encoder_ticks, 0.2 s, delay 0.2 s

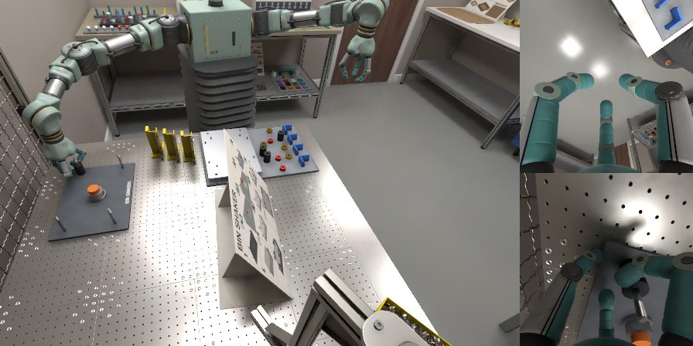R joints 79 73 -93 53 -113 91 68, 414 -691 20, -1 -3 -100, 42 91 -3, 18, tips 0 -13 153, 16 9 108, -16 10 108. L joints 109 45 -89 69 -135 139 -138, 555 363 296, 0 0 -100, -35 -94 0, 37, tips 0 27 146, 23 -13 147, -23 -13 146. Torso joints 323. Base. Camera 1354 -429 767, -64 34 -69, 42 91 6
2944,2882,985,2653,763,3085,2818,18,0,-13,153,16,9,108,-16,10,108,3293,2559,1033,2836,515,3626,482,37,0,27,146,23,-13,147,-23,-13,146,323,0,0,2048

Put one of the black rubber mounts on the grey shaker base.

2961,2882,980,2689,766,3097,2842,20,0,16,136,16,10,109,-16,10,108,3295,2561,1031,2831,516,3626,475,37,0,27,146,22,-13,146,-23,-13,146,322,0,0,2048
